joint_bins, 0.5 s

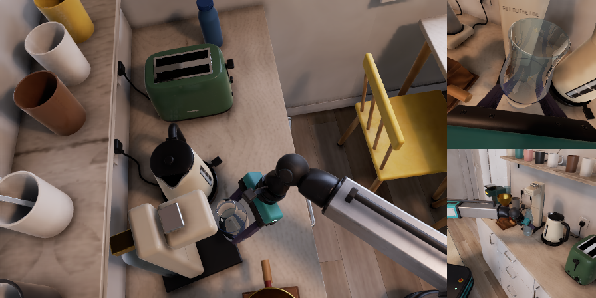R joints -1 92 240 -143 72 -66, 911 173 86, 31 59 -75, 88 -47 0, 79. Torso joints 658. Camera 685 269 1004, 38 -25 -89, -77 -62 -15

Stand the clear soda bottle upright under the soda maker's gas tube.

121 128 131 126 123 134 137 128
